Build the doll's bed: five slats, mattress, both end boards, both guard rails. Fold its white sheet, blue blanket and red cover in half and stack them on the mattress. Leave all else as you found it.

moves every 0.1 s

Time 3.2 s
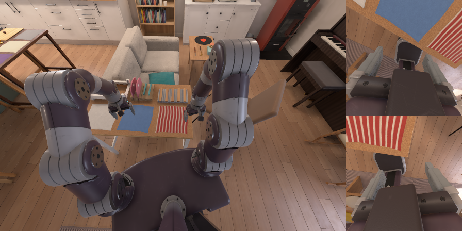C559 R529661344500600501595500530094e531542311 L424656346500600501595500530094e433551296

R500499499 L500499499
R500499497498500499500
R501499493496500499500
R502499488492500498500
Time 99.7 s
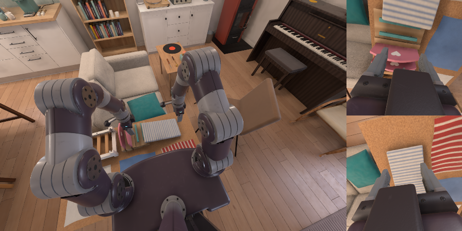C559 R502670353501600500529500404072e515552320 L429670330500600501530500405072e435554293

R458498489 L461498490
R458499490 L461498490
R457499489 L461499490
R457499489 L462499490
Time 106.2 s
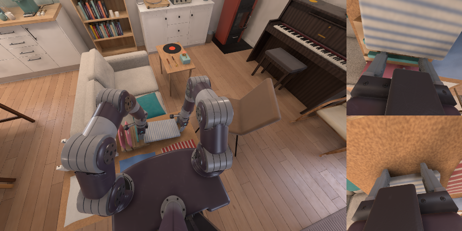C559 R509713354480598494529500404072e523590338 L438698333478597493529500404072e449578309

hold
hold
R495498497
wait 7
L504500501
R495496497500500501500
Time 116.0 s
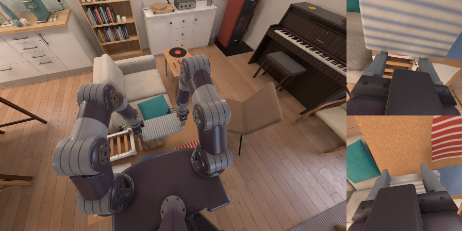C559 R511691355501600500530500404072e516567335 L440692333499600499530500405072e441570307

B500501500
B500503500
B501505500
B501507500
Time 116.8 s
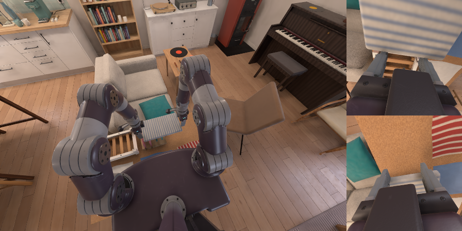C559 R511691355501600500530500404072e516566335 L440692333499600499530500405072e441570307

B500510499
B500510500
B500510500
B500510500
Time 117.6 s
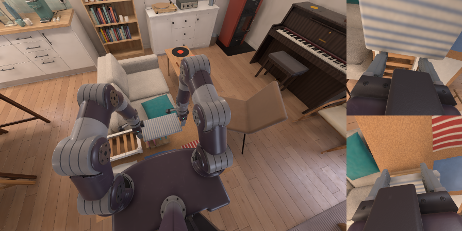C559 R511691355501600500530500404072e516567336 L440692333499600499530500405072e441570307

hold
B500502500
hold
B500502500
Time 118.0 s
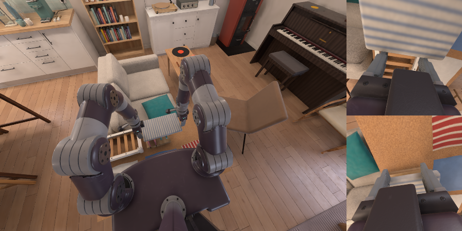C559 R511691355501600500530500404072e516567335 L440692333499600499530500405072e441570307

B500503500
B500505499
B500506499
B500508500
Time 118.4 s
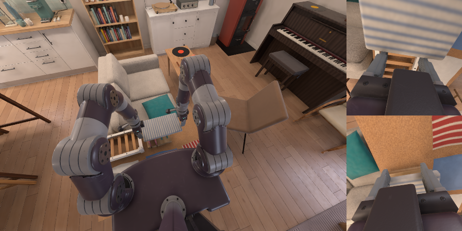C559 R511691355501600500530500404072e515566335 L439692333499600499530500405072e440570307

B500509500
B500510500
B500510500
B501510500
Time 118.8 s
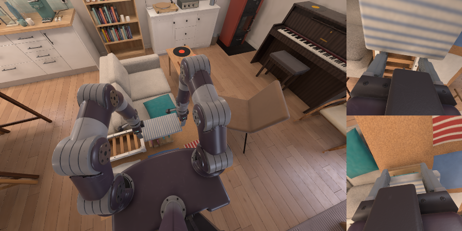C559 R511691355501600500530500404072e516567335 L440692333499600499530500405072e441570307

B501510500
B500510500
B500510500
B500509500
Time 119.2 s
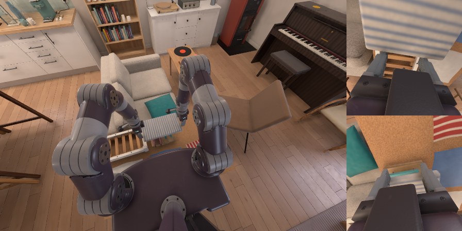C559 R511691355501600500530500404072e516566335 L440692333499600499530500405072e441570307

B500507499
B500506499
B500505500
hold
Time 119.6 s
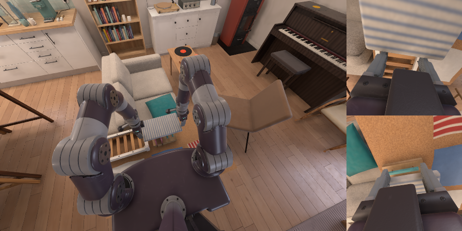C559 R511691355501600500530500404072e516567335 L440692333499600499530500405072e441570307

hold
B500501500
B500503500
B500504500
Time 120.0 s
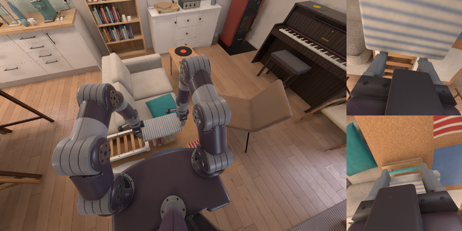C559 R511691355501600500530500404072e515566335 L439692333499600499530500405072e440570307

B500505500
B500507500
B500508500
B500509500
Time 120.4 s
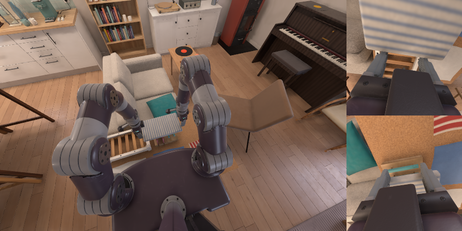C559 R511691355501600500530500404072e515567335 L439692333499600499530500405072e440570307

B500510499
B500510499
B500510500
B500510500
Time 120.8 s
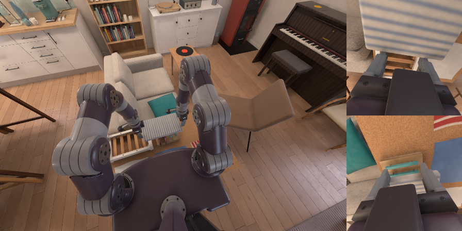C559 R511691355501600500530500404072e516567335 L440692333499600499530500405072e441570307

B500510500
B500510500
B500508500
B501507500
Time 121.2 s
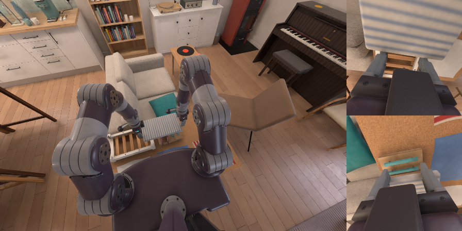C559 R511691355501600500530500404072e516567336 L440692333499600499530500405072e441570307

B501506500
B500504500
B500502500
hold
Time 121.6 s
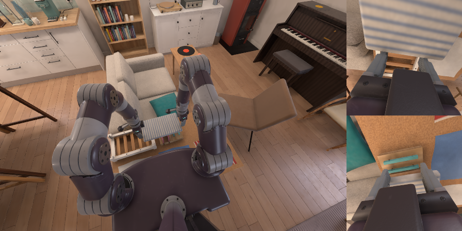C559 R511691355501600500530500404072e516567335 L440692333499600499530500405072e441570307

B500502500
B500503500
B500504499
B500505500
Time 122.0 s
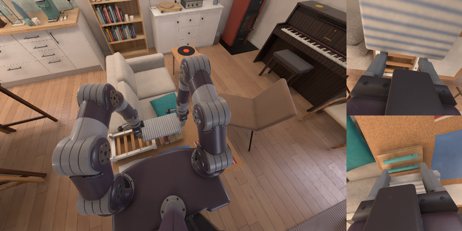C559 R511691355501600500530500404072e516567335 L439692333499600499530500405072e441570307

B500507500
B500509500
B500510500
B500510500
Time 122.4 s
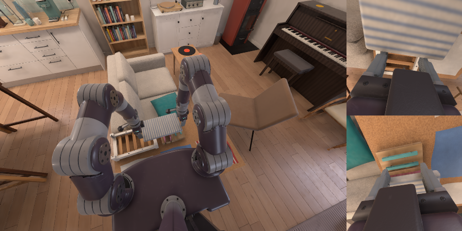C559 R511691355501600500530500404072e516567335 L439692333499600499530500405072e441570307

B500510499
B500510499
B500510500
B500510500
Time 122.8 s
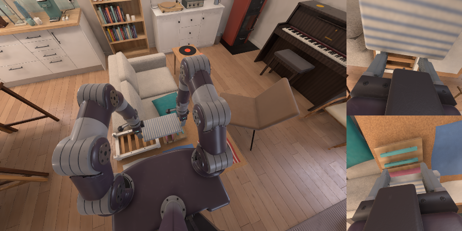C559 R511691355501600500530500404072e515567335 L440692333499600499530500405072e440570307

B500509500
B500508500
B500507500
B500506500
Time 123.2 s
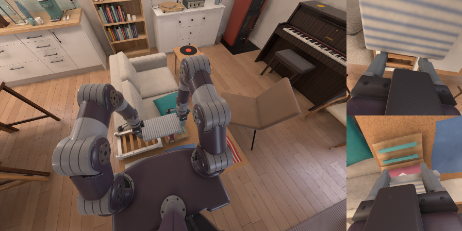C559 R511691355501600500530500404072e516567335 L440692333499600499530500405072e441570307

B500504500
hold
hold
hold
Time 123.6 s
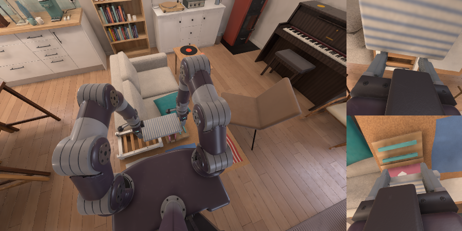C559 R511691355501600500530500404072e516567335 L440692333499600499530500405072e441570307

hold
hold
hold
L504499501
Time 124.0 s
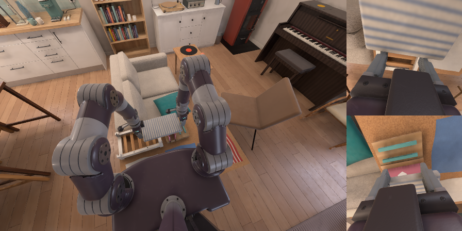C559 R511691355501600500530500404072e516567335 L440692333499600499530500405072e441570307

R494499497 L503499501
R493499497 L502499501
R491499497 L501498501
R490499497 L499498500
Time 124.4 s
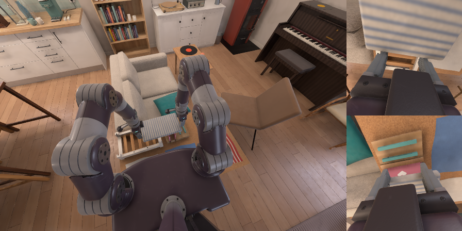C559 R510691355501600500530500404072e515566335 L438692332499600499530500405072e440570307

R489499496 L498499500
R488499495 L497499500
R487499495 L496498499
R486499495 L495498499
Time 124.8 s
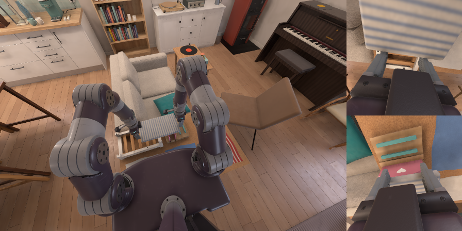C559 R507691354501600500529500404072e513566334 L435692332499600499530500405072e438570306

R485499495 L493499499
R485499496 L492499499
R485499496 L491498498
R485500495 L490498497
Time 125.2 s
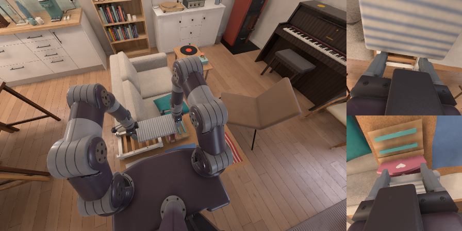C559 R503691353501600500529500404072e509567333 L431692331499600500530500404072e435570306

R485499495500499501500 L489499496
R485499495 L488499496
R485499496 L487498496
R485499495 L486498496
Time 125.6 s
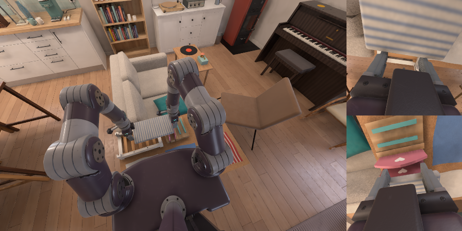C559 R496691352501600500530500405072e505567332 L424692329500600500530500405072e431570305

R486499495 L486499495
R486499495 L485499495
R486499495 L485499494500499500500
R484499495 L486499494
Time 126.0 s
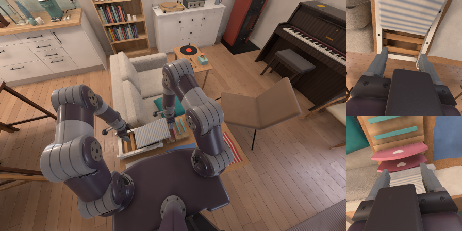C559 R490691350500600500530500405072e501567330 L418692327500600500530500405072e426570304

R483499494 L488499495
R482500494 L490499496
R482500494 L490499497
R482499494 L490499497
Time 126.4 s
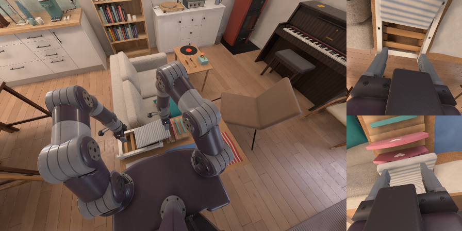C559 R482691348500600500530500405072e496568328 L413692326500600500530500405072e422570303

R482499494 L490499497
R482499494 L491499496
R482499495 L492499497
R483499495 L492499497
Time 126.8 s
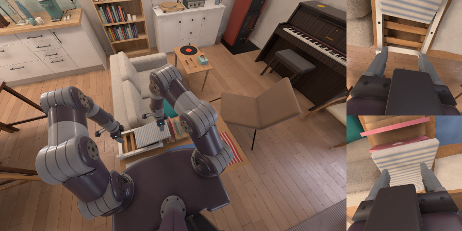C559 R475691346500600500530500405072e492569325 L409692325500600500530500405072e420570302

R484500494 L492499498
R484500494 L493499498
R485499495 L494499498
R485499495 L495499498
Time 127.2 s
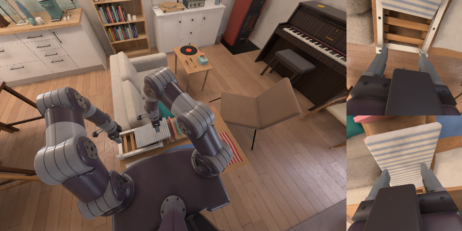C559 R467691344500600500530500405072e487570322 L406692324500600500530500405072e417570301

R486499495 L495499498
R487500495 L496499498
R488500496 L497499498
R489499497500499500500 L498499499
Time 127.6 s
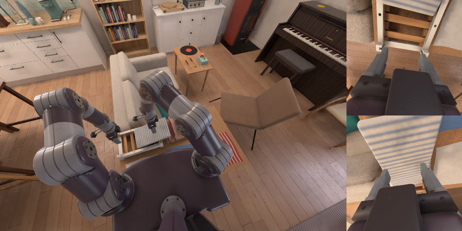C559 R461691342500600500530500405072e484571320 L404692324500600500530500405072e416570300

R490498497
R491499497
R492499497 L502498499
R494499497 L503498500
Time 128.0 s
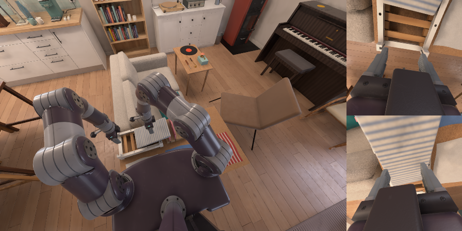C559 R457691341501600500531500405072e482572319 L404692324500600500531500405072e416570300

hold
hold
hold
R502499499501500500500 L500501498500496499497
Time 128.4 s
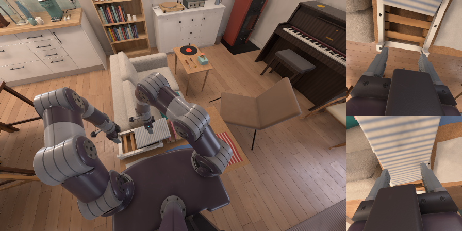C559 R456691341500600500531500405072e481572319 L404692324500600500531500405069e416570300

R502498499501500499500 L500503497500493498492
R502497498502500498500 L499504497500489497500
R503497499503501497500 L498505497499486496494
R504497498503501497500 L497505497499484496500
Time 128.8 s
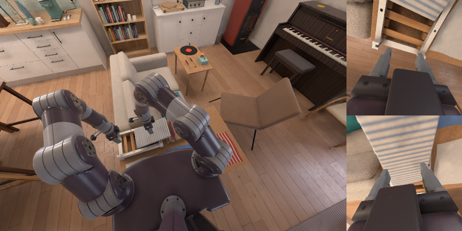C559 R457690340504600503530502405072e481572317 L403694323505600499547497412058e413572300

R503497498502500497500 L497505498500484496495
R503497498502500497500 L497506498500484496500
R504496498503500497500 L498506497500485496494
R504496498503500497500 L498505497499485496500
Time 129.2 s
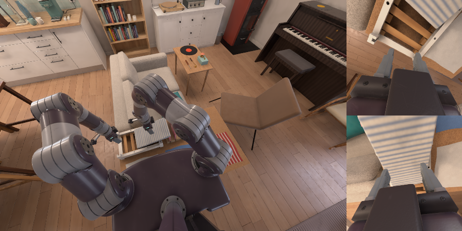C559 R458689340508599507530504405072e480571315 L401697322512599501566493425047e409575300

R504496498503501497500 L497505498499485496495
R504497498502501497500 L497505498500484496500
R504497498502500496500 L497506497500484496494
R504497498503500496500 L497505498500485496500
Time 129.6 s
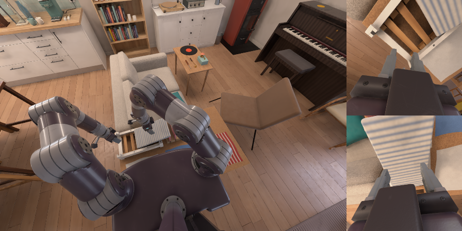C559 R459688339513599510530506405072e479570313 L399700321517598503581488443036e405578299

R503496499503500497500 L497505498500485496495
R503496498502500497500 L498505498499484496500
R503496498502500497500 L497505498499484496494
R504497498503501497500 L497505498500484496500
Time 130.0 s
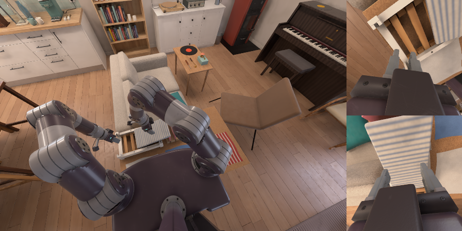C559 R460686339518598513530508405072e478570311 L398703321522597507591482463025e401581297

R504497499503501497500 L497506498500485496495
R503496498503500497500 L497505498500485496500
R503496498502500497500 L497505498500484496494
R504496498502500497500 L497505498500484496500
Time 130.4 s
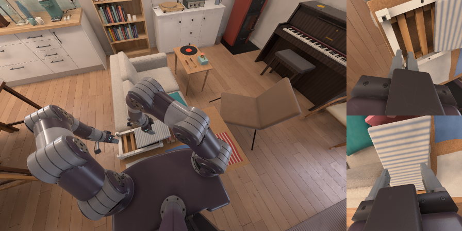C559 R461685338522596517530510405072e478570310 L396706320526596512596475485014e398585295

R504496498503500497500 L497505498499485496495
R504496498503500497500 L497505498499485496500
R504497498502501497500 L496506498500484496500
R504497498502501496500 L496506498500484496500
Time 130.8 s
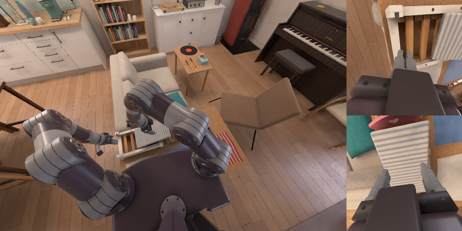C559 R462684338526594520529512405072e477569308 L394708320529594518595469508008e395588293

R504497498503500496500 L496505498500485496492
R503497498 L497503499500488497500
R502497499501500499500 L499502499500491498500
R502498499
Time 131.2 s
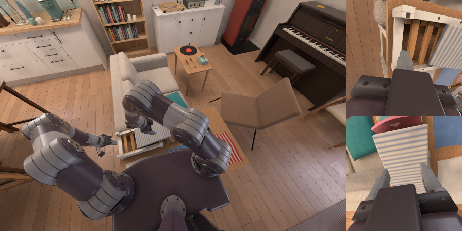C559 R463683337530593522530513406072e476569307 L393710319530593523591465523000e392591291

hold
L501499499500500500500
hold
hold
hold
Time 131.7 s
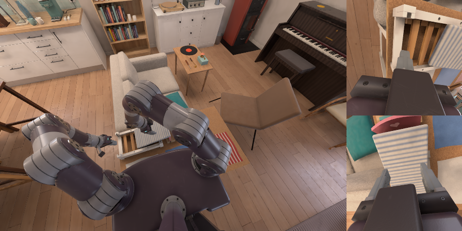C559 R463683337530593522530513406072e476570307 L393710319530593523591465524000e392591291

R503500500
L502498500
hold
R502499499
hold
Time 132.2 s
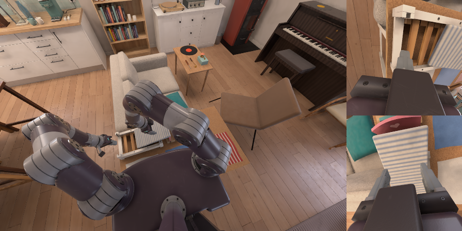C559 R463683337530593522530513406072e476569307 L393710319530593523591465524000e392591291

hold
B500496500
B500483500
B500467501
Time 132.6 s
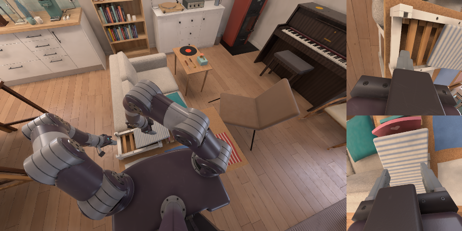C559 R465683338530593523530513406072e478569307 L395711320531592523590464524000e394591292

B501456501
B501453500
B501457500
R496499498501500499500 B500470501
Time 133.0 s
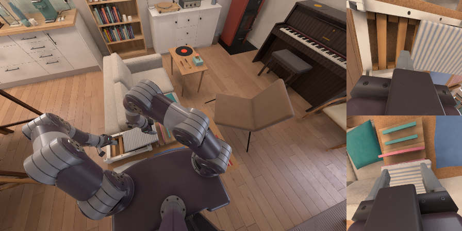C559 R462683337529593522530513405072e472569305 L391710319529593522591466524000e388591290

B500488501
hold
hold
hold
